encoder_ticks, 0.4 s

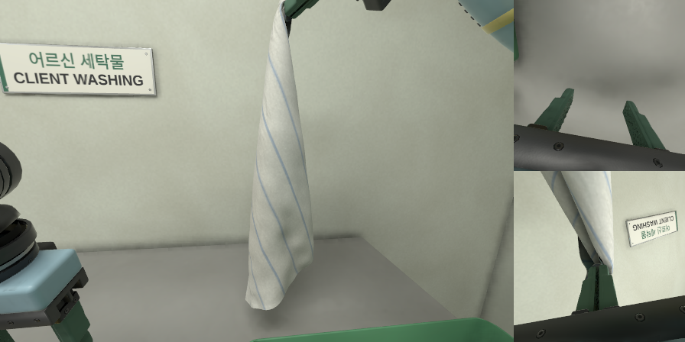R joints 159 20 -50 66 -110 74 -158, 601 -107 635, 86 49 -17, -49 87 1, 2. L joints 155 51 -89 121 109 -97 71, 440 214 194, 17 0 -98, 0 100 0, 70. Torso joints 278. Base. Head -6 12. Camera 245 -10 433, 98 -10 -20, -10 -100 0
3854,2281,1480,2799,799,2890,246,2,3807,2629,1032,3419,3287,942,2852,70,278,0,0,2048,1984,2179

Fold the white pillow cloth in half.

3855,2280,1480,2799,799,2889,247,2,3807,2630,1032,3420,3287,942,2852,70,278,-2,15,2048,1983,2180
